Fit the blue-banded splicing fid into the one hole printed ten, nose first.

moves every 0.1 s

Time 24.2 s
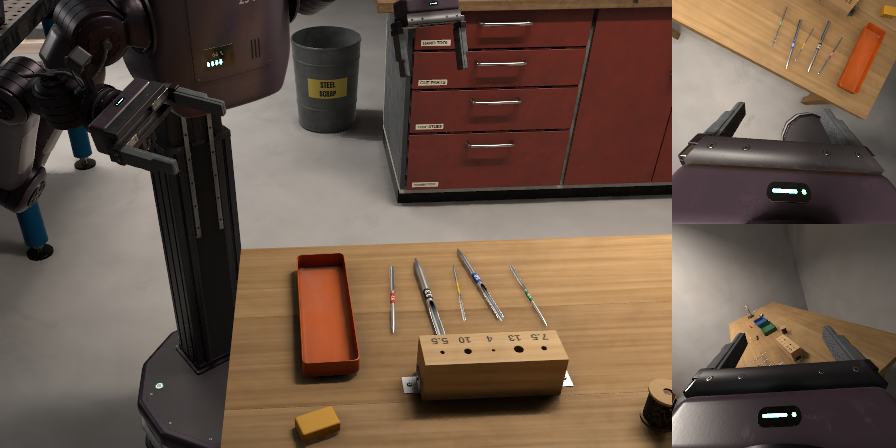C533 R454598453591507460460525412110e356649514 L542616551514590459409495458110e534561654

R499499501 L499499501
Le497495500
Le491489502
L499500501e487485503
L500500501499500500460e490491503
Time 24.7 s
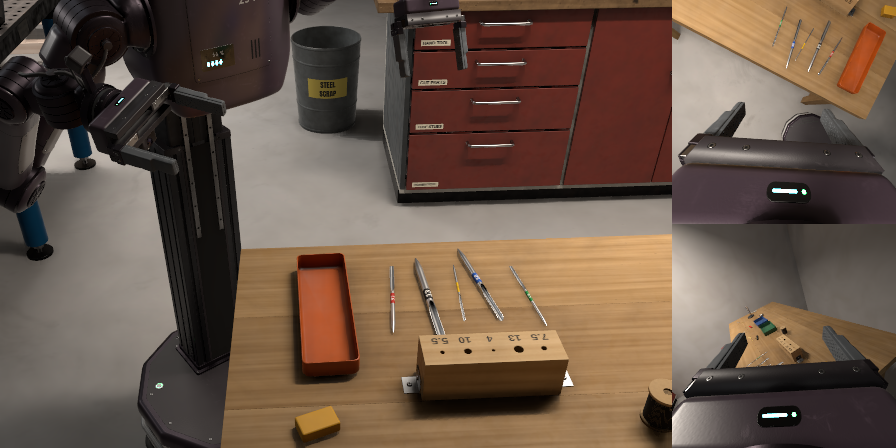C533 R454598453591507460460525412110e356649514 L542616551514590459409495458110e531557655

L502504502498502499460e509518503
L506510500497504497460e524540500
L515520494496508496460e518534499
L523528487496510495460e513524497
L526529480498509495460e524528484
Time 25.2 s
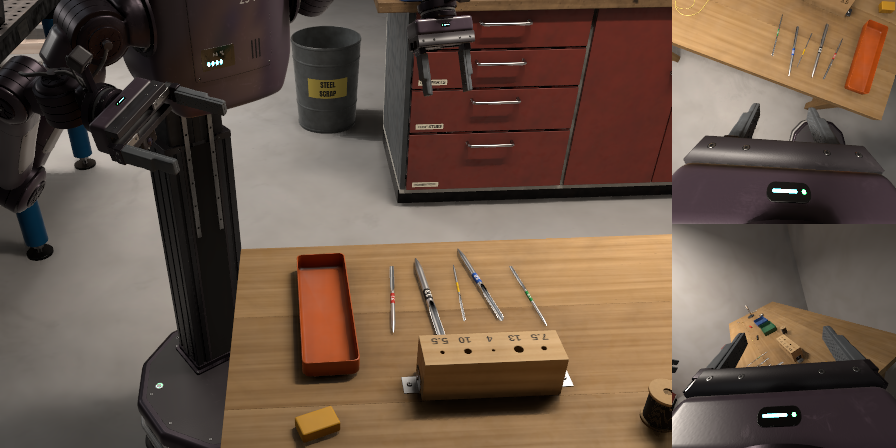C533 R455598453592507460460525412110e356649514 L549624548514587452405498469068e537571655

L525527475501507495464e538546470
L520523477502504497500e536563463
L515518482502502499500e526554464
L512515484503502499500e518533467
R497499502 L510513483504502499500e515514470
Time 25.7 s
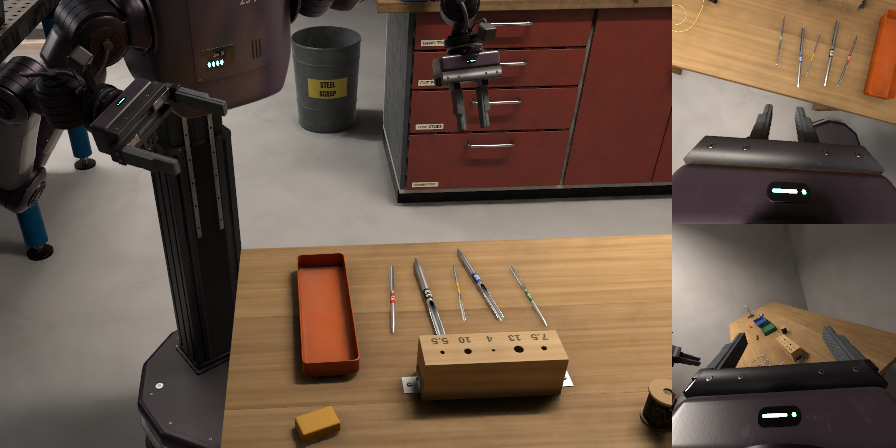C533 R455598453591507460460525412110e356649514 L560636536513588454403502477032e553595638

L509515480504501499500e513507471
L510517478505501499500e513503468
R500500500 L511519477506501500500e512501466
L511522471508501501500e513496455
R499499501 L509527466510501502500e512492445
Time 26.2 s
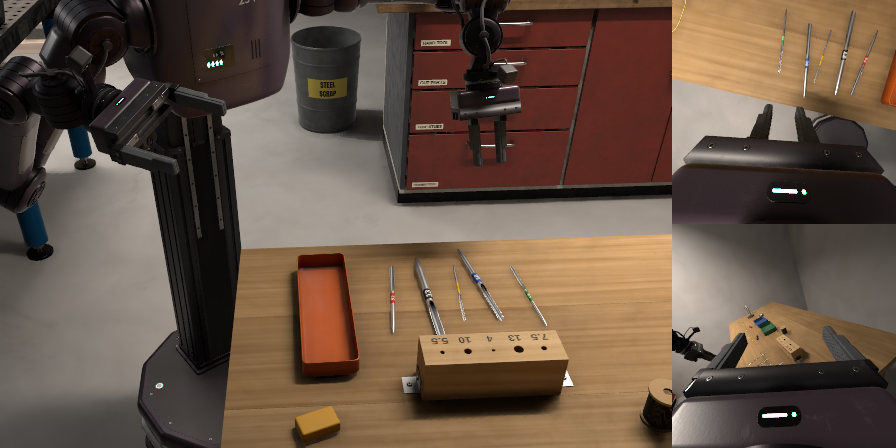C533 R454598453591507460460525412110e356649514 L566647522511593464402504480032e560596618

L507528464512500502500e508490438
L503529463513500503500e502490434
L497530464514499504500e495489430
Re500500500 L493531466514499504500e487487427
Re501500499 L490531467514499504500e477488425
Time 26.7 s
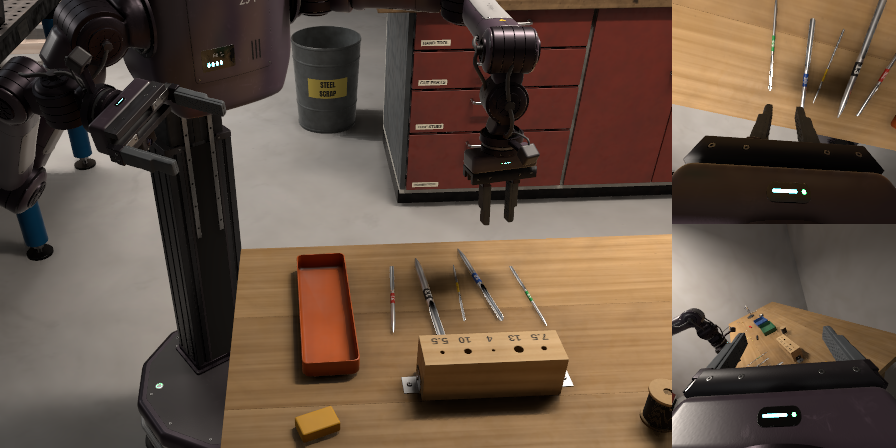C533 R454598452591507460460525412110e356649515 L566665500504600492402502481032e559590582

L487529470515498504500e467491423
L485525475513498504500e459497429
L487519480511498504500e452505436
Re499499498 L490514488507499503500e457510452
L494506492503499501500e469511471
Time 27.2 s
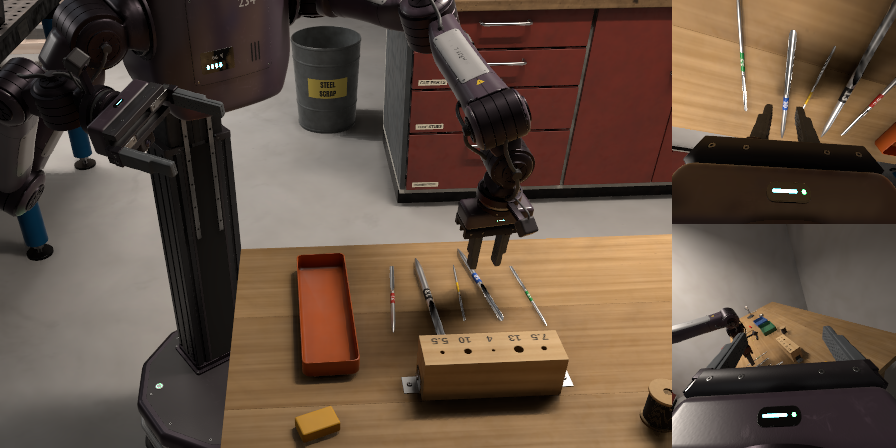C533 R454598452591507460460525412110e356650514 L560676488497599513402500479032e537589548

L497501499
hold
L500500503
L499500502
L498501502
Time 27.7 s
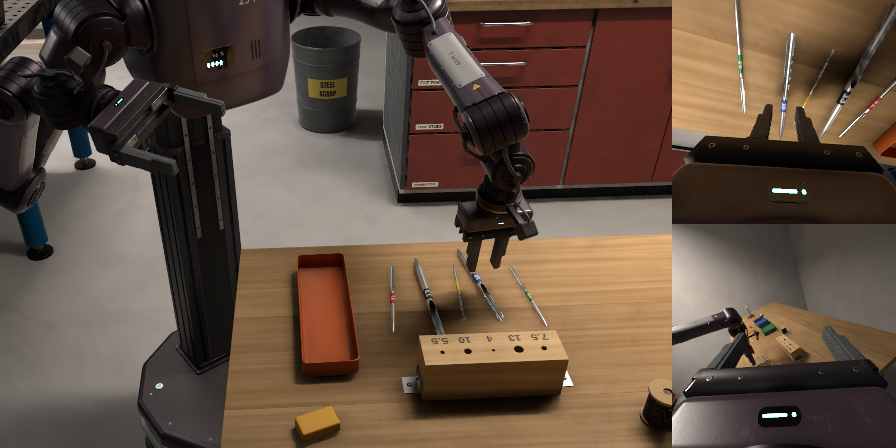C533 R454598452591507460460525412110e356649515 L560677487497599513402500478032e534590545

L498508503
L499516505501501500500e493508494
L499519505e492508494
L499518503e493508495
L499514503e494508497
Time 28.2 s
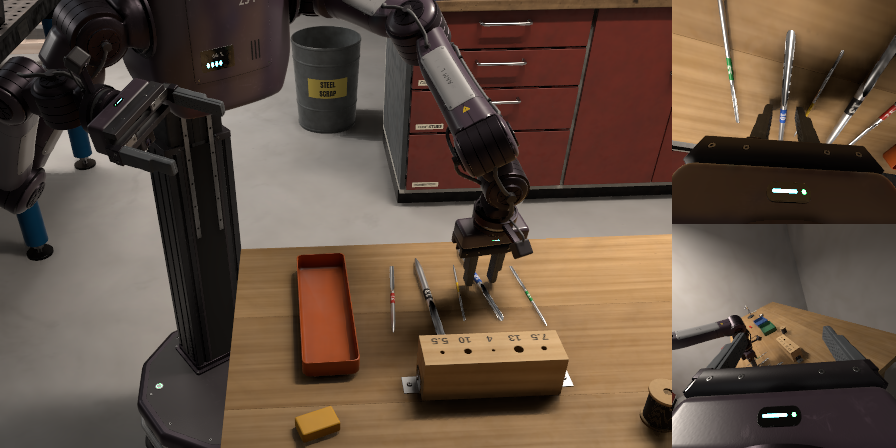C533 R454598452591507460460525412110e356649514 L559686488497599514402500479032e532593543

L500508503
L500503503
hold
hold
L499501503500500500468
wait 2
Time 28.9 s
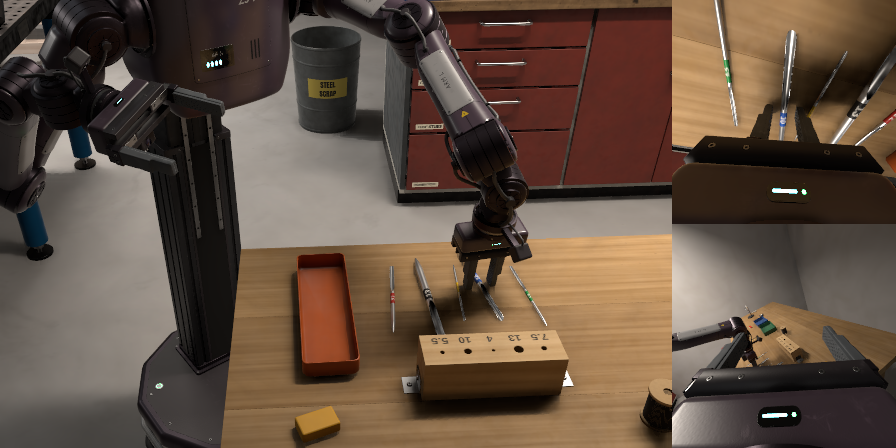C533 R454598452591507460460525412110e356649515 L559687488497599514402500479032e532594543

hold
hold
hold
hold
hold
L500494500499500500500
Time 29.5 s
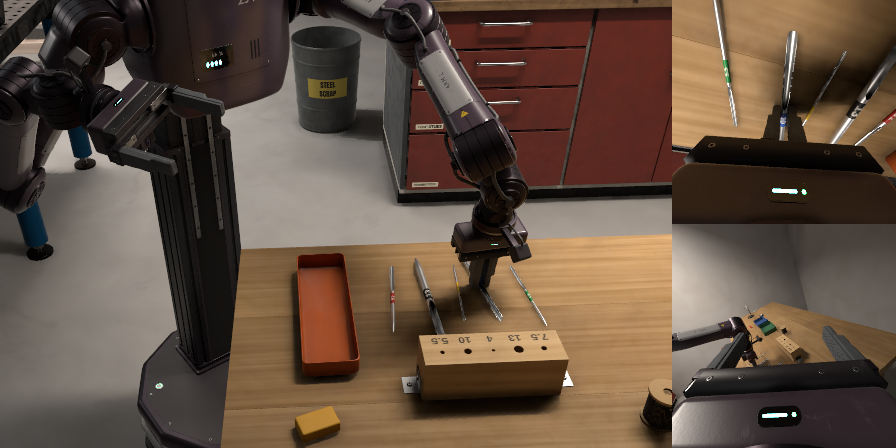C533 R454598452591507460460525412110e356649515 L559687488497599514402500479009e532594543

L499485496497499499500
L498472488492498497500
L497462480487498496500
L496459474484498496500
L495461470482498495500
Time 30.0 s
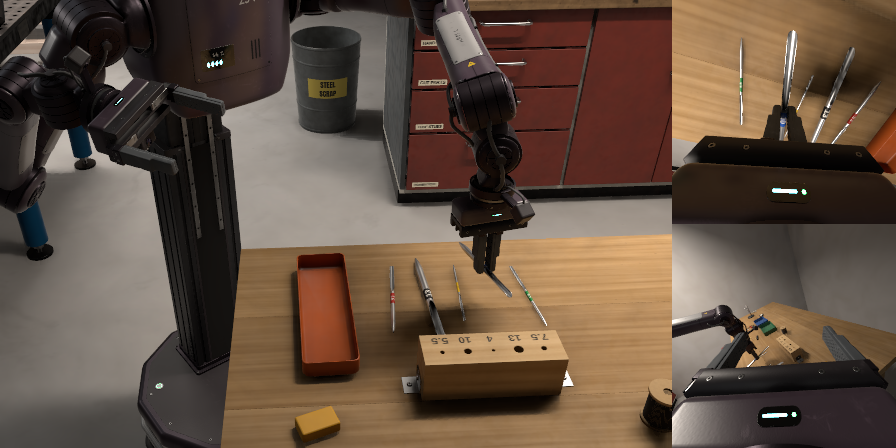C533 R454598453592507460460525412110e356649515 L558670477503600493403502476009e541583552

L494464467481498495500
L494467465481498495500
L493470464482498495500
L492472465482499495500
L493474466482499494500
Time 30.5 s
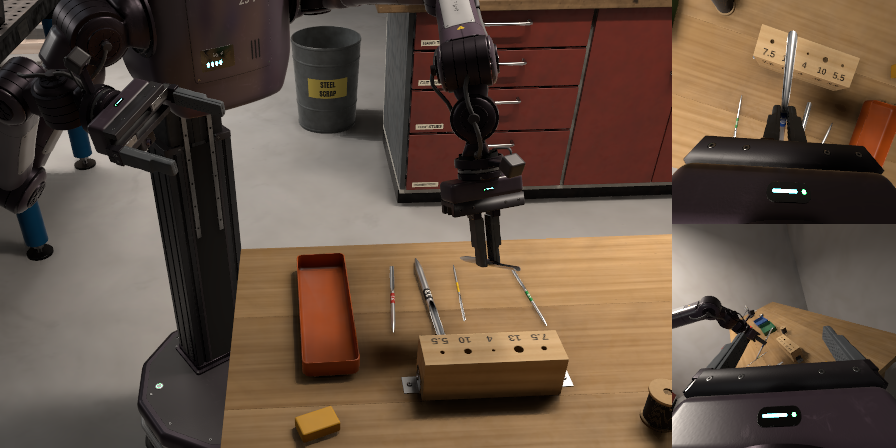C533 R454598452591507460460525412110e356649515 L554653457514590460404502472009e546578558

L493476467481498494500
L492479468481499494500
L492482471482499494500
L493484474482499495500
L493486477481499495500
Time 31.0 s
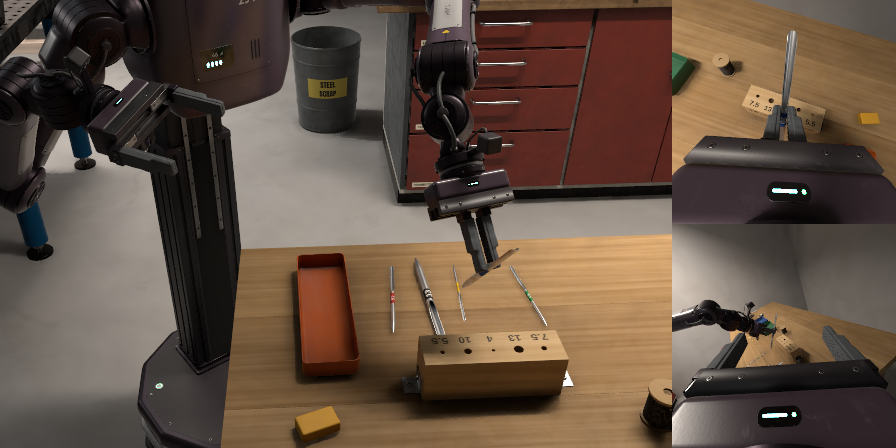C533 R454598452591507460460525412110e356649515 L550643441523572434405502469009e547579560

L494489480481499494500
L494491483481500494500
L494493486481500494500
L494496490482500494500e501511499
L494499494482500495500e500511498
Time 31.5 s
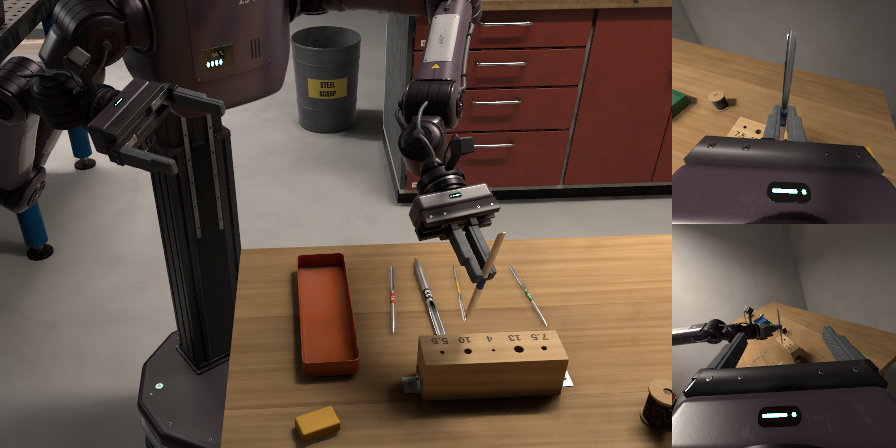C533 R454598452591507460460525412110e356649515 L546639431530539413405501467009e549585561

L495500496482500495500
L495503499484500495500
L496504500486500496500
L497505500491500498500
L498504499495500499500
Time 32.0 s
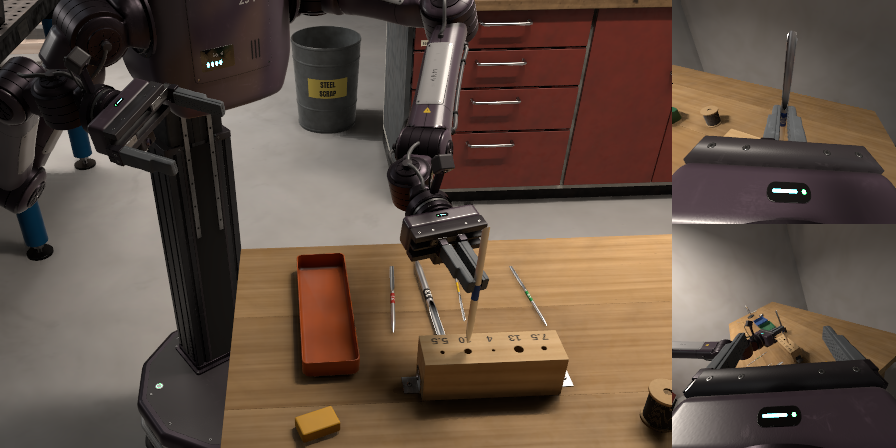C533 R454598452591507460460525412110e356649515 L544641430532516407406499467009e547591559

L499502499
hold
L500498502499500500500
L500499502
hold
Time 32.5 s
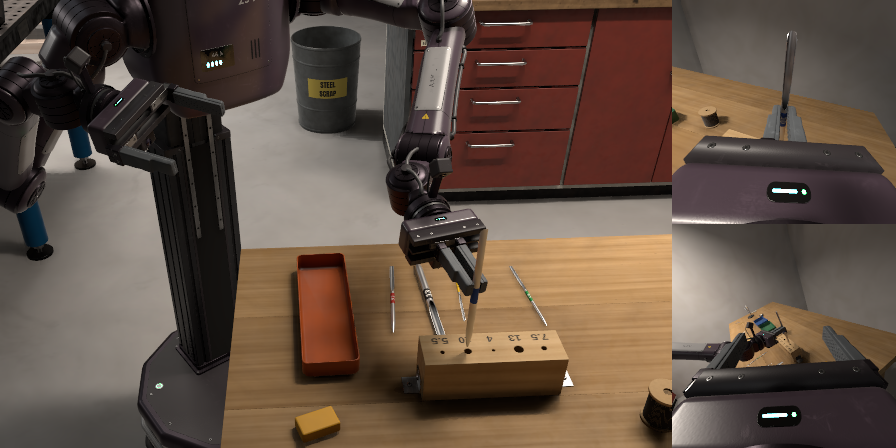C533 R454598452591507460460525412110e356649515 L544642429532514406406499467009e547592558

hold
L501502501
L501506500500500499500
L500510500
L500514501
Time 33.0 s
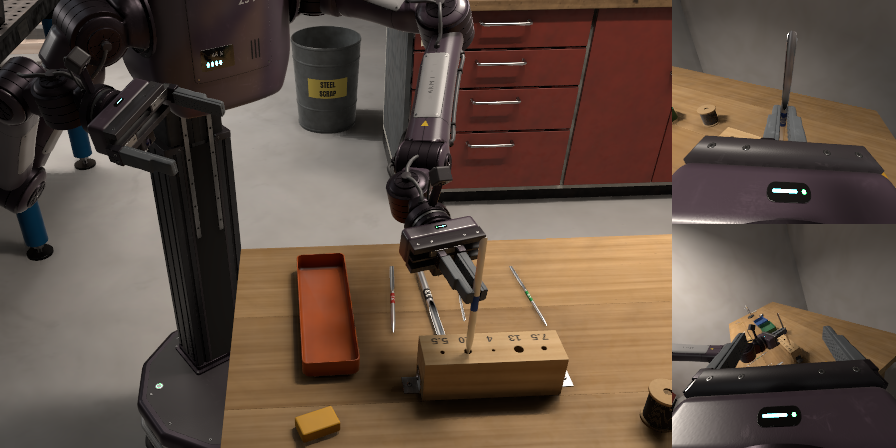C533 R454598452591507460460525412110e356649515 L544645428533514406406500467009e546594557

L500517501
L500518501
L500518502
L500516502
L500514502
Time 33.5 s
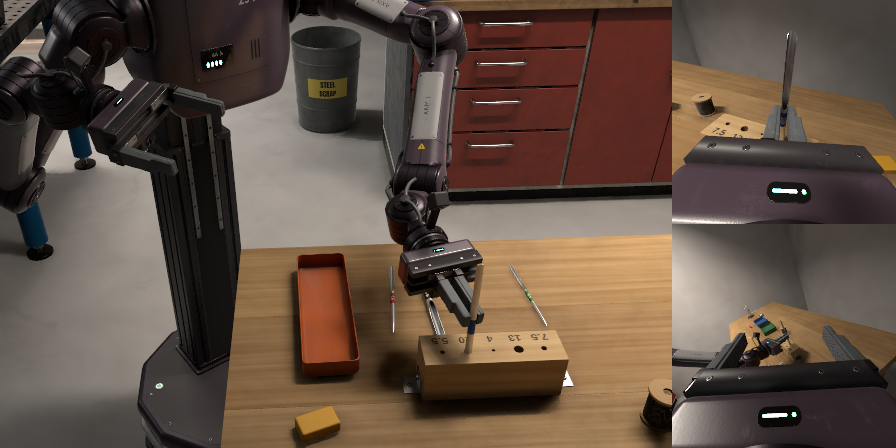C533 R454598452591507460460525412110e356649515 L544655428533514406406500467009e543600554

L500511502
L500509502
L500506502
L500503502501500500500
hold
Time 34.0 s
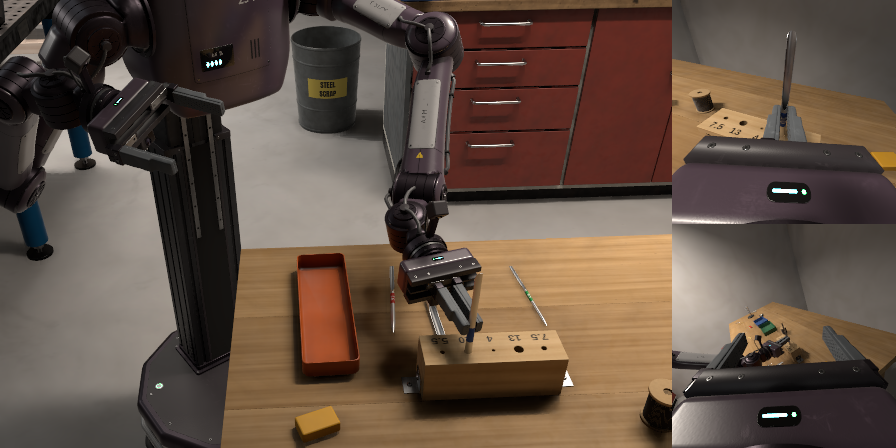C533 R454598453591507460460525412110e356649515 L544659428533513406406500467009e541603553

hold
L500503502501500500531
hold
hold
hold
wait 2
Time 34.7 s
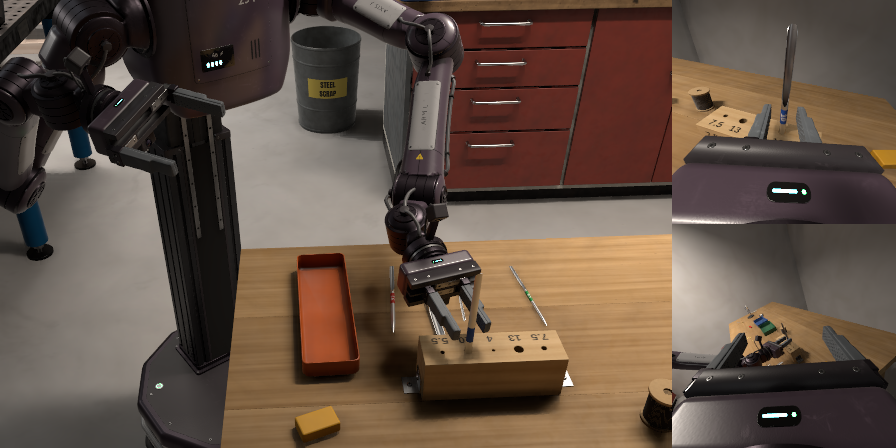C533 R454598452591507460460525412110e356649515 L544660428533514407406500467041e541603553

hold
hold
L500499503
L498498508
L495497516
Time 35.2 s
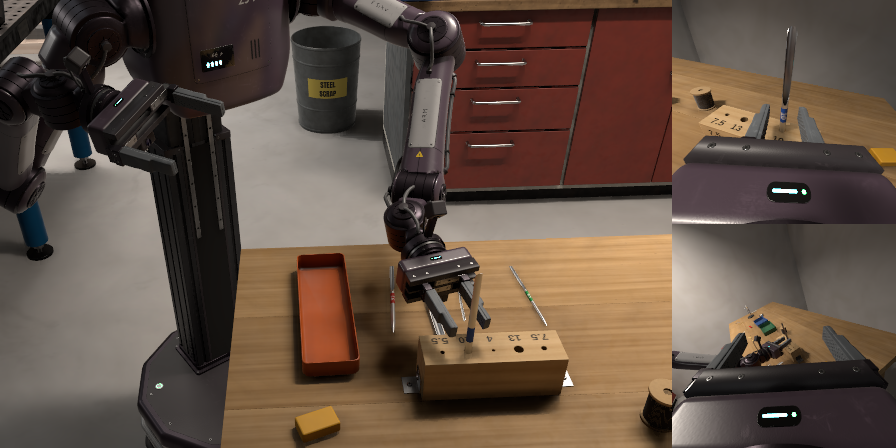C533 R454598452591507460460525412110e356649515 L543660430533514407406500467040e542603554

L489495528498500500500e513503517
L483492538497500500500e516504522
L479490542496500500500e515508525
L478489539495499500500e510514522
L483492529496499500500e505512514
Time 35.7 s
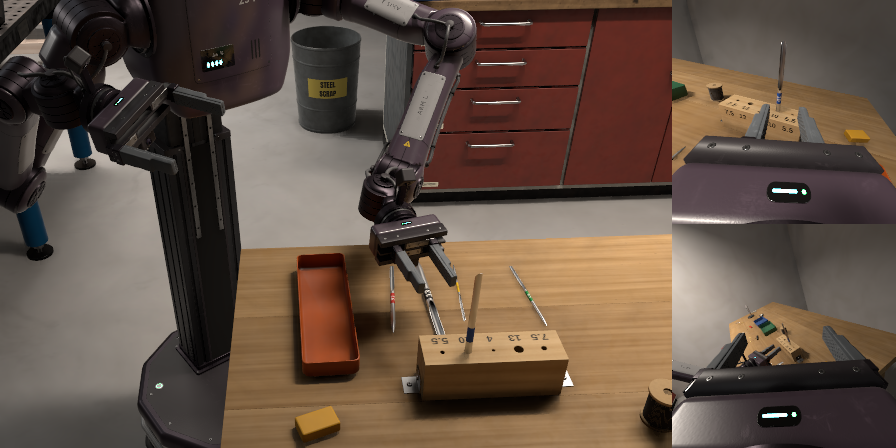C533 R454598453592507460460525412110e356649515 L533655450533509406406498466040e550605566

L489493517497500500500
L495497508498500500500
hold
L499499502
hold
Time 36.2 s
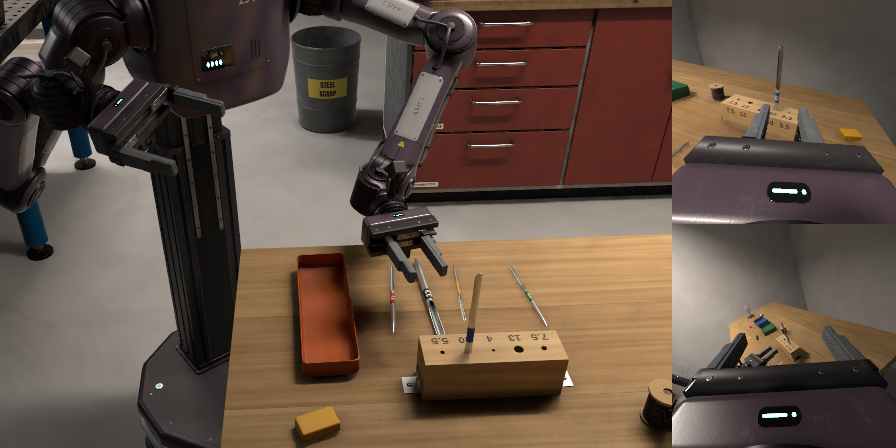C533 R454598452591507460460525412110e356649515 L531654453533507406406497466040e551606568

hold
hold
hold
hold
hold
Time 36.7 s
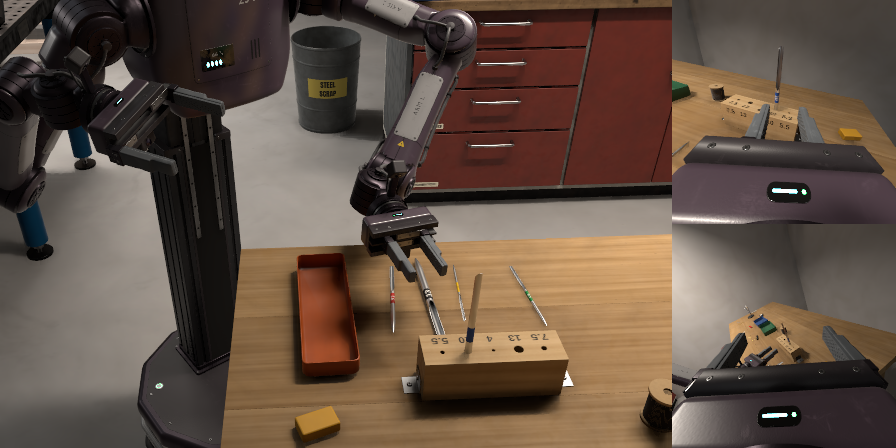C533 R454598452591507460460525412110e356649515 L531654453533507406406497466040e551606568

hold
hold
hold
hold
hold
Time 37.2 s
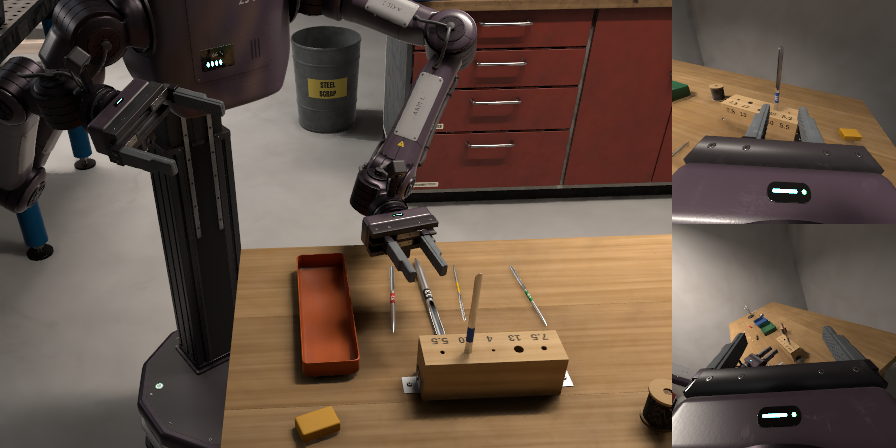C533 R454598452591507460460525412110e356649515 L531654453533507406406497466040e551606568

done
